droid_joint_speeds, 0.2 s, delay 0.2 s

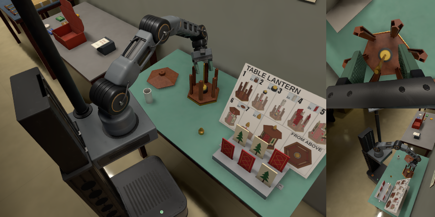R joints -21 59 67 -28 79 -40, 571 99 958, -17 -56 -81, -96 29 0, 60. Torso joints 585. Base. Camera -14 -669 1754, 26 62 -74, 86 -49 -11

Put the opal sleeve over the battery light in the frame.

[-0.17, -0.57, 0.68, 0.09, -0.26, 0.04, 0.36, -0.001, 0.000, 0.000, 0.00]
